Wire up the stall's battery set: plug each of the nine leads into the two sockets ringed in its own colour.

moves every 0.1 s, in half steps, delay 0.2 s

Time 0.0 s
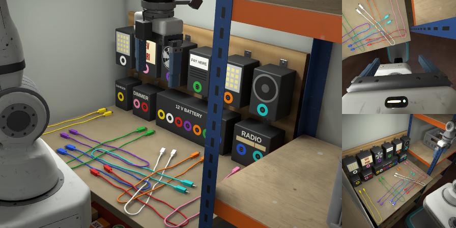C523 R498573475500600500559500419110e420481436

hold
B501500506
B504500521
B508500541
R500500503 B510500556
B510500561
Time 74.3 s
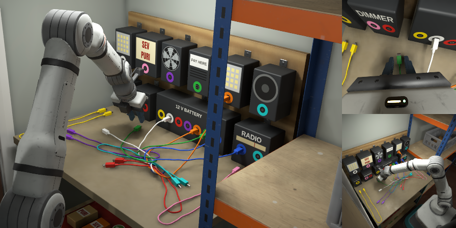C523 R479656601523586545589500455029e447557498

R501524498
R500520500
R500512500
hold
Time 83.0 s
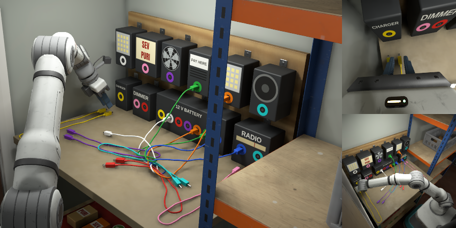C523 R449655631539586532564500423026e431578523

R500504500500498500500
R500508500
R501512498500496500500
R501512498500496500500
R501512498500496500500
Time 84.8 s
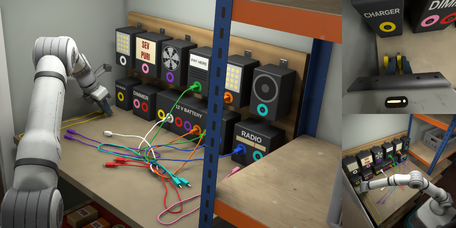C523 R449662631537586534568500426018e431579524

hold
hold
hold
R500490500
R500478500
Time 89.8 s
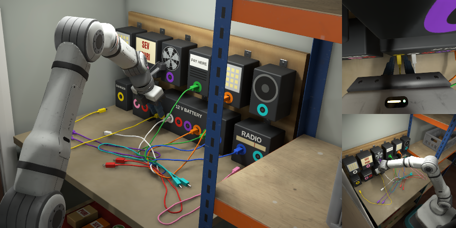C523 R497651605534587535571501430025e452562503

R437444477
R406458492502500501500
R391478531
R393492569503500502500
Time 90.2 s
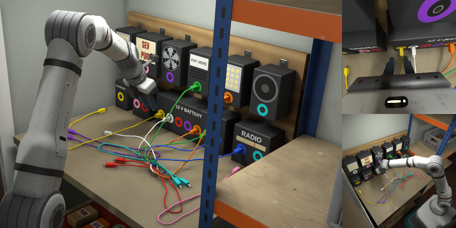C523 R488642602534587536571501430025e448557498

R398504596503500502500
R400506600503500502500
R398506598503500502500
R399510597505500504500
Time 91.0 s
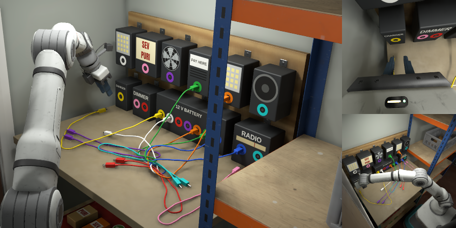C523 R447645634532587539571506430025e433573519

R495536504
R500514500
hold
hold
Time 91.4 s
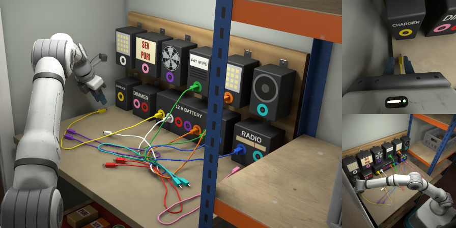C523 R443655639531586539571506430025e430581525

hold
hold
R498518499506506505500
R500538497510512510500
R500544497508510509500
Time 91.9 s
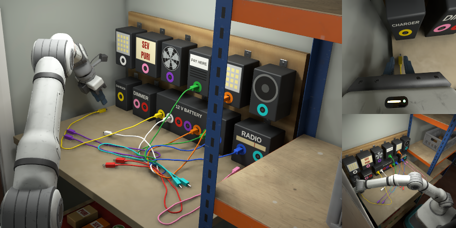C523 R443655639531586540571507430025e430580525

R500534497
R498520499
hold
hold
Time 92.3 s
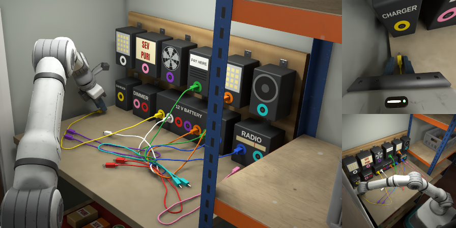C523 R443662638529586542566514426025e430581526

R500500500500500500491
hold
hold
hold
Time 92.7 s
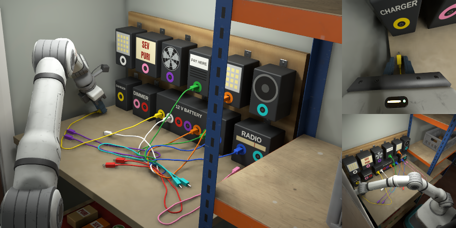C523 R443663638529586542566514426024e430581526

hold
R500500500
R500500500500500500484
hold
hold
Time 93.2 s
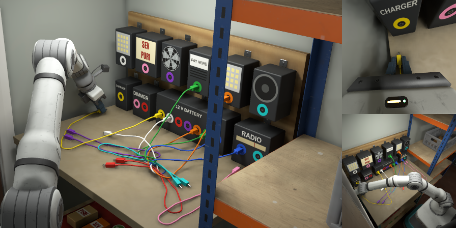C523 R443663638529586542566514426013e430581526

R500500500
R500498500
R500488500
R500472500
R500456500
R500448500
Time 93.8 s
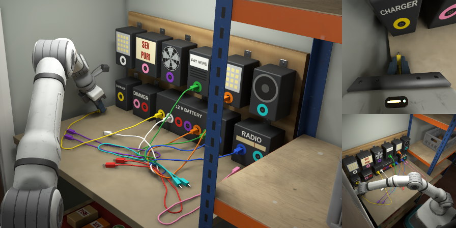C523 R443662638529586542566514426012e430581526

R500458500
R500472500
R500488500
hold
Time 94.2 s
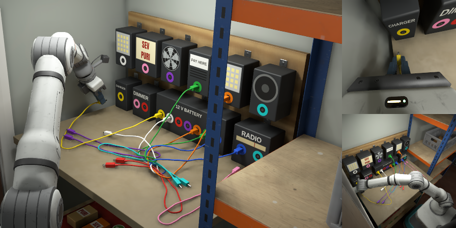C523 R443653638529586542566514426012e430578524

hold
R513480500496498495500
R530462500490494490500
R547470508487492488500
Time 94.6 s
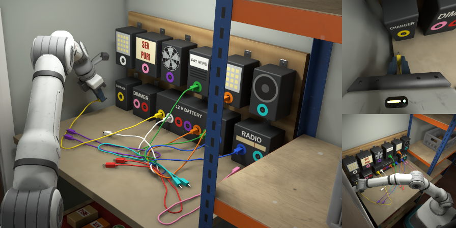C523 R443652638529586542566514426012e430578523

R554496515487492488500
R543522520492494491500
R525530516
R510524510
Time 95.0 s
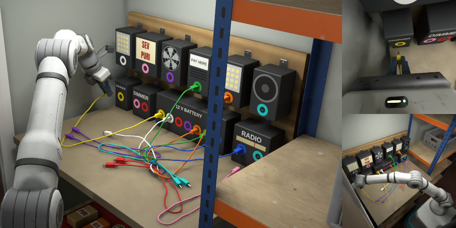C523 R451647640534587537570503429012e433581526

hold
hold
hold
hold
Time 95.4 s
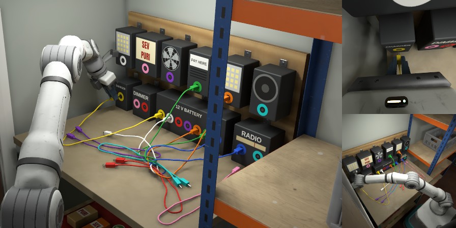C523 R454652642535586536571501430012e434585529

R503500500
R506500499500502500500
R508502503
R506500505
R508500509
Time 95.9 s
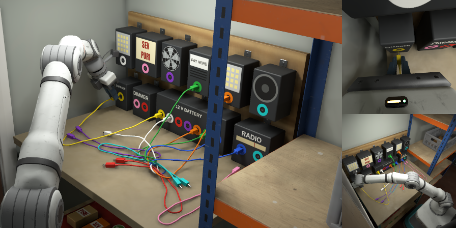C523 R455652642535586536571501430012e434585529

R510498510
R512500511
R513500512
R516500515
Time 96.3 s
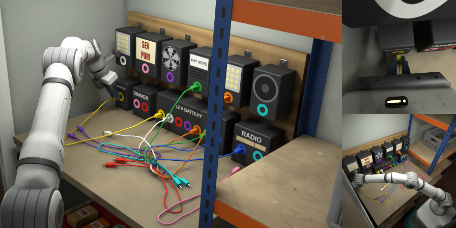C523 R456652643535587536571501429012e435587530

R520500517
R518500516
R513500512
hold
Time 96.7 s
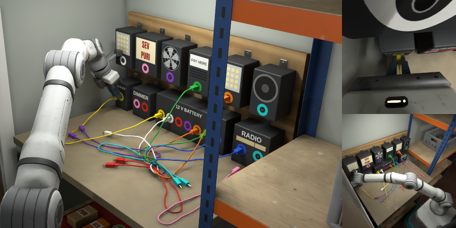C523 R457652644534587535571500429012e436590532

hold
R506500505
R500500497504500498514
R498500496
hold
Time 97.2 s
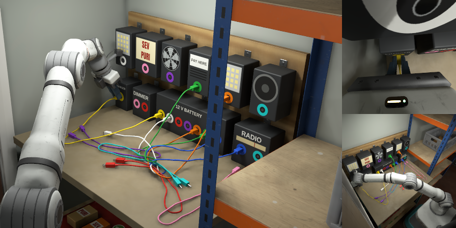C523 R457652644534587535571500429012e436590532

hold
hold
hold
R497496498
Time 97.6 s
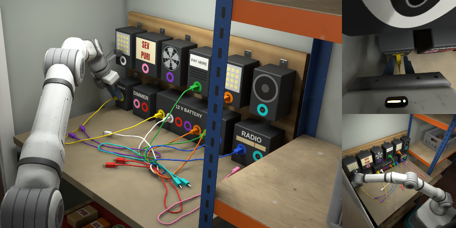C523 R457652644535586536571501429026e436588531

R487474488
R472452471500498500500
R453444442500484500500
R440456417500466500500
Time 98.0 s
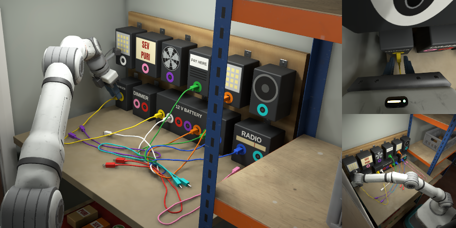C523 R456649643535586536571501429026e435586530

R443474407497446500500
R452490411497432500500
R463502417497426500500
R467504417500426500500
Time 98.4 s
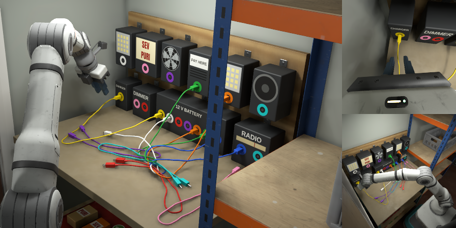C523 R444641626524586544588500452026e432568513

R467504417499426502500
R469510419499426502500
R469528421500428500500
R471548428498434499500
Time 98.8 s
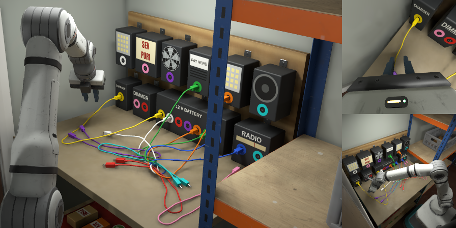C523 R437642609499586550600500502026e435555496

R481560453498454499500
R491558478499476502500
R498538493
hold
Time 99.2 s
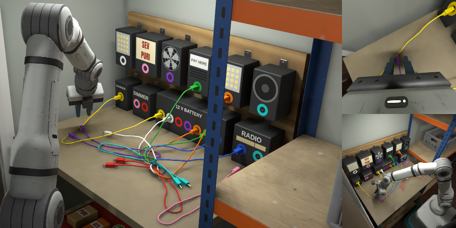C523 R433652597481586546592499540026e438552490

hold
hold
R496514502500494500494
R495528504500490500492
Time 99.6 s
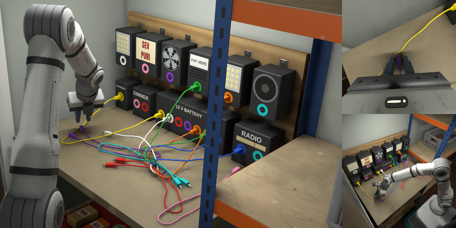C523 R433655597479587546591500541026e438553492

R495536504500490500500
R498530503500494500500
R500524500
R500520500500498500500
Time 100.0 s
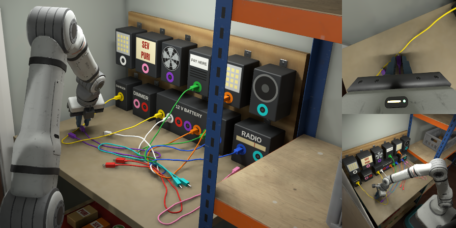C523 R432660597477587544589500546018e439555495

R500512500
hold
hold
R500502500500500500483
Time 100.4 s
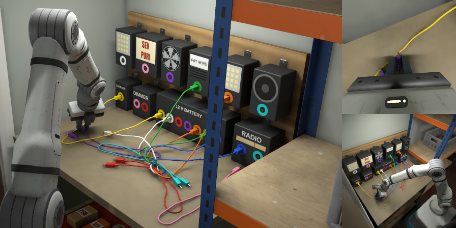C523 R432663598476586544588500547018e439556498

hold
hold
R498502499
R498500499
R498488499
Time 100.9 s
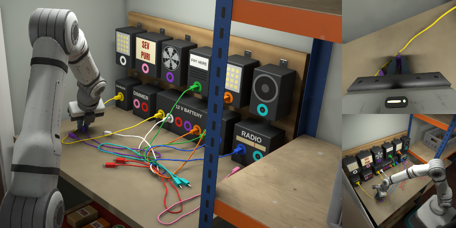C523 R432663598476586544588500547012e439556498

R500474500
R500456500
R500448500
R500456500
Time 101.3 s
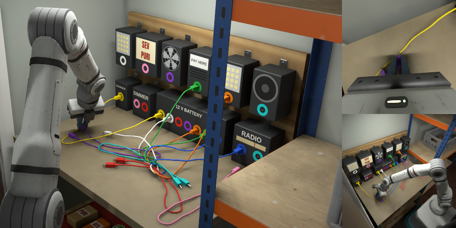C523 R432660597476587544588500548012e439556496

R500472500
hold
hold
hold
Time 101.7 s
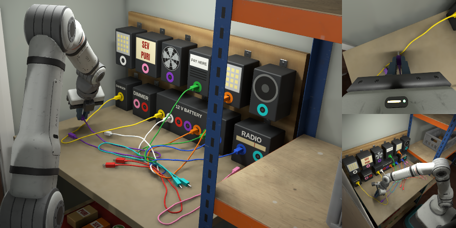C523 R432653597476587544588500548012e439553492

R511474498500502500500
R528448493500506500500
R560434483500520500500
R591440476498536499500
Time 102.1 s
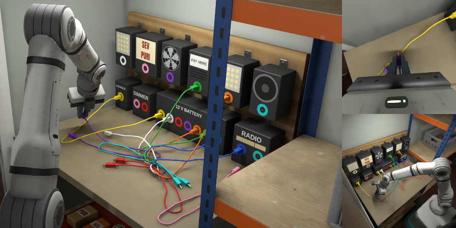C523 R433649597476586544588500547012e439553492

R616456472498550499500
R629470469498560499500
R634480468500564500500
R637480465500564500500
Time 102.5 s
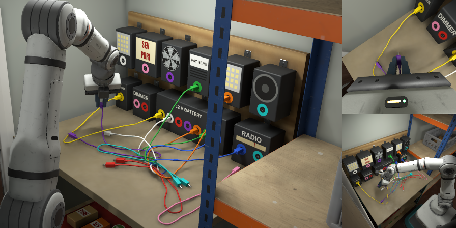C523 R452638592489587549598500521012e441549482

R635480464500564497500
R635484464498564499500
R635488464498566499500
R635498461498564499500
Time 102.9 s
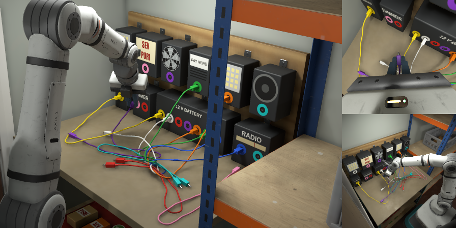C523 R480634585511587548597501477012e444547476

R624522466500558497500
R608548474501550498500
R579566492500534500500
R551572506498518499500
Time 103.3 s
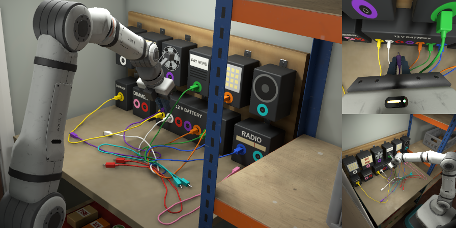C523 R506636578530587539579501438012e449548477

R531566516
R521552516
R512528511
R504510505502500501500
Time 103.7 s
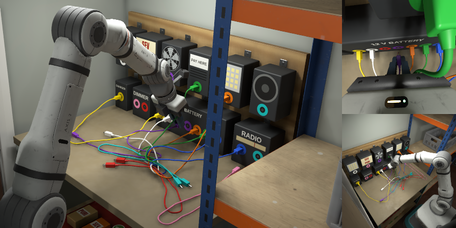C523 R516650579535587535571500429012e456553486

hold
hold
R504500505499500502500
R508500509
